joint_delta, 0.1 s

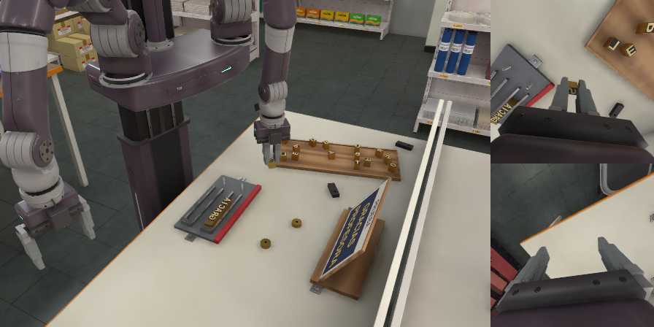R joints 55 39 25 91 0 26 -55, 293 -521 173, -1 1 -100, 0 100 1, 94. L joints -22 43 38 108 2 -8 -16, 303 92 74, -1 1 -100, 58 81 0, 19. Torso joints 889. Base. Camera 945 -686 751, -57 59 -57, 73 69 -2

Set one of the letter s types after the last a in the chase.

R500500500500501501500500 L383511484452490550467481 B500500500
